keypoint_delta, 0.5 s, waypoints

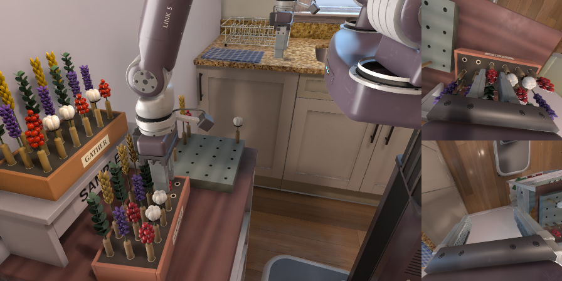R 231 263 970, 0 100 0, -32 0 -95, 94. L -98 382 449, 1 100 0, -13 0 -99, 30. Base. Camera 511, 0 54 84, 100 1 0

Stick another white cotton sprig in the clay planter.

R500500500500500500500500500 L501484501499501500499501500 B500500500
